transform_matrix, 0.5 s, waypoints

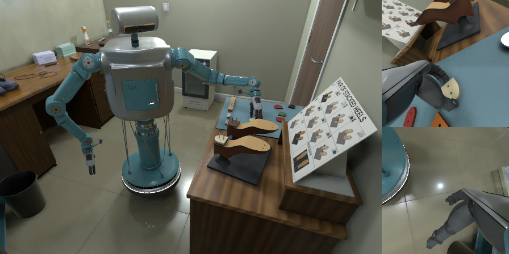R 108 -384 426, -49 -14 -86, 86 4 -50, 96, tips 15 -12 123, 21 106 124, 4 106 125. L 266 668 768, 1 0 -100, -100 0 -1, 58, tips 15 -10 125, 24 -83 126, 6 -83 126. Base. Camera 1329 40 1476, -82 17 -55, 20 98 1
right matrix: -0.106 0.863 -0.494 0.108 0.989 0.042 -0.138 -0.384 -0.099 -0.504 -0.858 0.426; gripper: 0.096; thumb: 0.015 -0.012 0.123; index: 0.021 0.106 0.124; middle: 0.004 0.106 0.125
left matrix: 0.004 -1.000 0.008 0.266 -1.000 -0.004 -0.001 0.668 0.001 -0.008 -1.000 0.768; gripper: 0.058; thumb: 0.015 -0.010 0.125; index: 0.024 -0.083 0.126; middle: 0.006 -0.083 0.126
base: 0.000 0.000 0.000

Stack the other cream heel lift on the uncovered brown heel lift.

left matrix: 0.004 -1.000 0.008 0.266 -1.000 -0.004 0.000 0.668 0.000 -0.008 -1.000 0.762; gripper: 0.051; thumb: 0.015 -0.014 0.125; index: 0.024 -0.078 0.126; middle: 0.006 -0.078 0.126
